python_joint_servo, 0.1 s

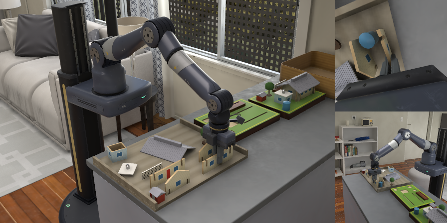R joints 6 72 46 0 63 -87, 678 -70 39, 0 -1 -100, 99 -16 0, 5. Torso joints 544. Base. Camera 1328 -1075 822, -59 68 -44, 76 64 -3
arm.servo_j([0.111, 1.250, 0.794, -0.006, 1.100, -1.521])
arm.gripper.move(0.005)
torso.move(0.544)
base.move(0.000, 0.000, 0.000)

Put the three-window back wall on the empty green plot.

arm.servo_j([0.110, 1.244, 0.795, -0.006, 1.105, -1.519])
arm.gripper.move(0.000)
